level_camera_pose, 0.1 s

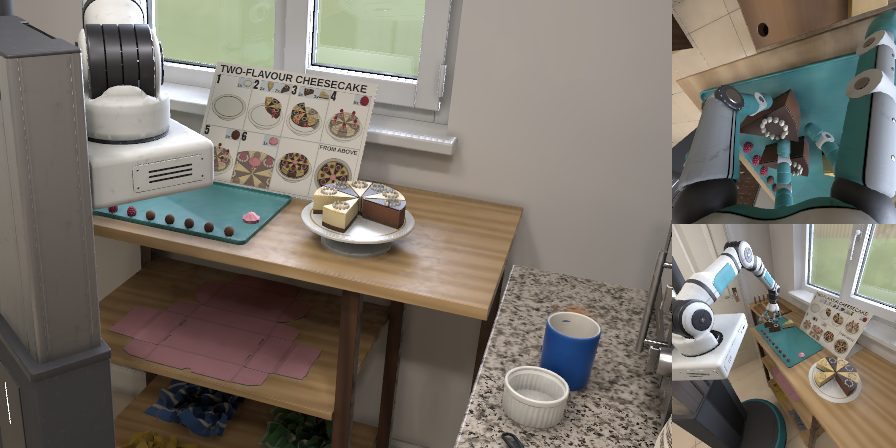R -532 681 1775, -6 98 -20, 100 6 1, 56, tips 0 -36 146, 110 -35 132, 21 29 147, -21 29 146, -113 -37 129. Base. Camera 727, 2 41 91, 100 -6 0
R367670694494598480600506501056t500500500i500500500m500500500r500500500l500500500 B500500500

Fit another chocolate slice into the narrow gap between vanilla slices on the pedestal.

R367671694494598480600506501056i504499496
